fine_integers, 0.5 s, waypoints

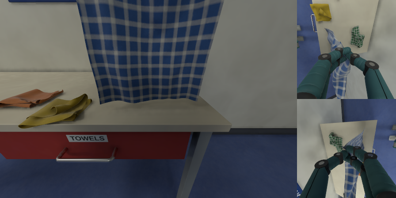R 460 -142 1308, 44 1 -90, -90 0 -44, 0, tips 0 -5 146, 12 6 149, -12 -2 146. L 465 120 1308, 44 0 -90, 90 0 44, 0, tips 0 6 146, 12 2 145, -12 -6 148. Base. Head 0 26. Camera 192 0 977, 90 0 -44, 0 -100 0
46024,-14159,130826,-19703,19597,-4450,0,0,-503,14563,1152,634,14865,-1151,-216,14560,46453,12028,130803,19751,19678,4560,0,0,594,14571,1151,176,14533,-1152,-571,14788,0,0,0,4,4510

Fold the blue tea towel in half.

38524,-14134,130221,-20495,20372,-3342,0,0,552,14106,1151,-574,14327,-1151,-745,14310,38886,12026,130183,20454,20484,3391,0,0,-464,14100,1151,670,14301,-1152,515,14314,-3,0,0,-2,4509
